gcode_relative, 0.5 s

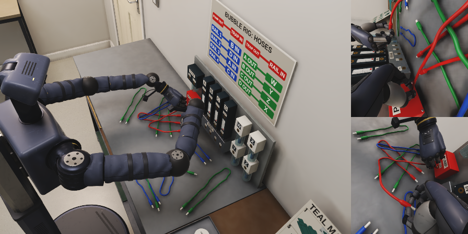R 602 -161 67, -28 -12 -95, 57 78 -26, 0, tips 19 36 106, 19 56 108, 7 45 63, -10 43 56, -22 42 51. L 743 -17 49, 70 -21 -69, 29 96 0, 0, tips 17 -40 123, 17 -56 125, 6 -45 63, -10 -42 56, -22 -42 51. Base. Camera -78 -871 1157, 47 53 -71, 75 -66 0

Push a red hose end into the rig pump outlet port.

T1 G91 G1 X-3.5 Y0.9 Z2.8 A-0.1 B-0.3 C0.0 S0.0
T2 G91 G1 X7.0 Y-1.7 Z0.2
